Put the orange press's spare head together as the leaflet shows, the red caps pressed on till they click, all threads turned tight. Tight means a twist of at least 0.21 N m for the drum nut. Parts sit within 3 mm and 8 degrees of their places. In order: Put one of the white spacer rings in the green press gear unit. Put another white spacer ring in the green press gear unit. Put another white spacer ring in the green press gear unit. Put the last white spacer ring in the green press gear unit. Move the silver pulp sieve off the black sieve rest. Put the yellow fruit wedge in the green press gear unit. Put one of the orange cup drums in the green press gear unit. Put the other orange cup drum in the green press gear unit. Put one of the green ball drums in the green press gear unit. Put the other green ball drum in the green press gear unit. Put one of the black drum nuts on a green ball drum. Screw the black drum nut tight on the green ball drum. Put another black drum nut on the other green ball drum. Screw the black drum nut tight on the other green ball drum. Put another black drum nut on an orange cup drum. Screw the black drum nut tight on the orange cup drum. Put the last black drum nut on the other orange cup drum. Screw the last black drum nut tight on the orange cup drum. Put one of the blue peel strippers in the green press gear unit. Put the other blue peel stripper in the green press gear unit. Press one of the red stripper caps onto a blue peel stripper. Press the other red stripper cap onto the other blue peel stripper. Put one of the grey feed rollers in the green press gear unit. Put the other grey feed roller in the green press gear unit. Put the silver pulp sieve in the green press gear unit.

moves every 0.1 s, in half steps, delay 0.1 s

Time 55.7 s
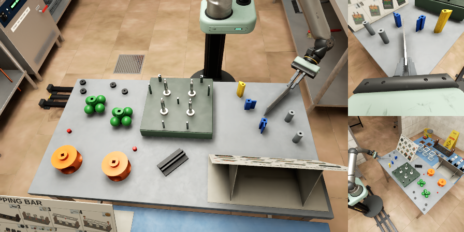C555 R619715434440559446433500574009e608620515

hold
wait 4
R500492500
R500480500
R500470500
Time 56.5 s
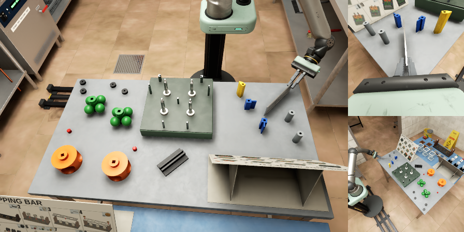C555 R619713434440559446433500574009e607619516

R500466500
R500466500
R500466500
R500474500
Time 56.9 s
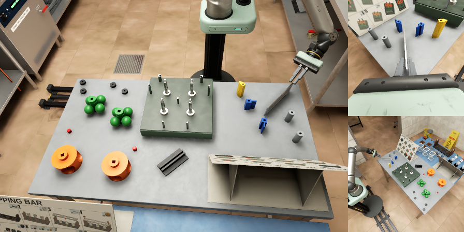C555 R619706434440559446433500574009e606616517

hold
hold
R500500500
hold
R497490500497502497529
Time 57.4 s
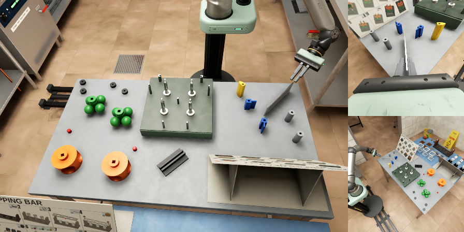C555 R619704434440559446433500574009e605614518

R494474500496506493500
R487472499488518480500
R479488499477534464500
R473504499470544454500
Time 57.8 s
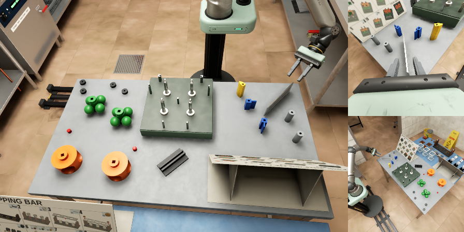C555 R617699434441560447438509578038e603610519

R470504499467548451500
R470502499468550452500
R472502500471552452500
R469502500471554452500
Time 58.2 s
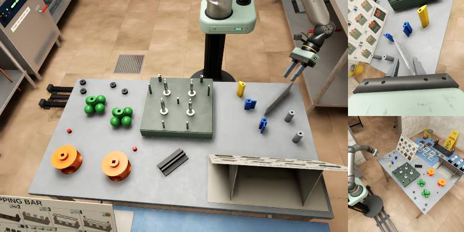C555 R610700434446569452485548586038e598605520

R470500499472554454500
R472500500474556455500
R470502499475558457500
R470502499477558458500
